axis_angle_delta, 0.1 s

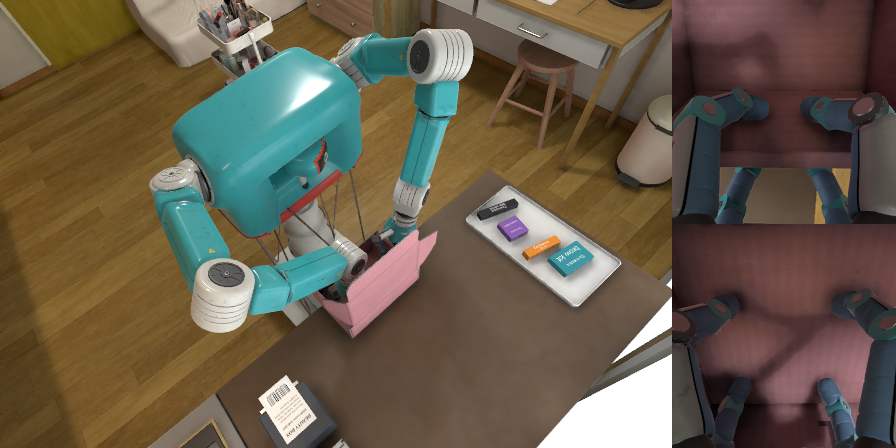R 376 -95 775, 0 0 -100, 74 67 0, 83, tips 0 -48 123, 50 0 123, 0 49 123, -47 0 123. L 368 55 799, 2 -30 -95, -73 -65 19, 32, tips 0 25 121, 24 0 121, 0 -21 121, -21 0 121. Base. Camera 741 -309 1739, -49 28 -82, 66 74 -14

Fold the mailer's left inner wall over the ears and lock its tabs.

right position: -0.2 0.0 -1.0; rotation: -0.66 0.75 0.00 0.7; gripper: 8.3; thumb: 0.0 0.0 0.0; index: 0.4 0.0 0.1; middle: 0.0 0.0 0.0; ring: 0.4 0.0 0.1
left position: -0.1 0.1 -0.1; rotation: 0.97 0.23 -0.01 2.1; gripper: 1.6; thumb: 0.0 -0.9 -0.4; index: -1.7 0.0 -0.7; middle: 0.0 1.4 -0.6; ring: 1.5 0.0 -0.6
base: 0.0 0.0 0.0
